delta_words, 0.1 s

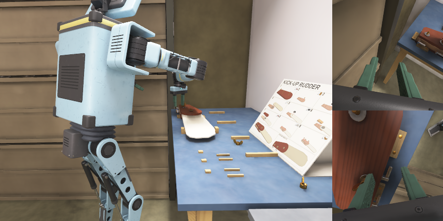R 80 270 1345, 0 100 1, -85 0 -53, 48. L -189 180 1506, 75 57 34, 41 0 -91, 35. Base. Camera 348, 0 23 97, 100 2 0

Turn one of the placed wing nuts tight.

R left 13 away 23 tipaway 0 close 1 L right 0 B500500500
